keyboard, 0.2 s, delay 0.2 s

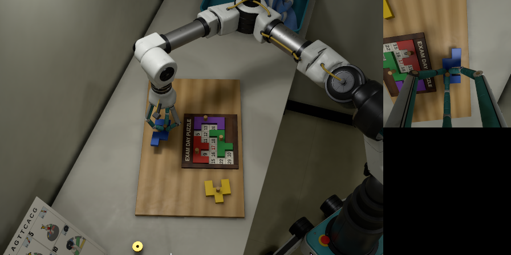R -103 1295 908, 0 100 0, -77 0 64, 8, tips 0 -9 198, 9 6 199, -10 6 198. Camera 2166, -1 82 57, 100 1 0

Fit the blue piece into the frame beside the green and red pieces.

> d33 r1 s19 i1 e15 x8
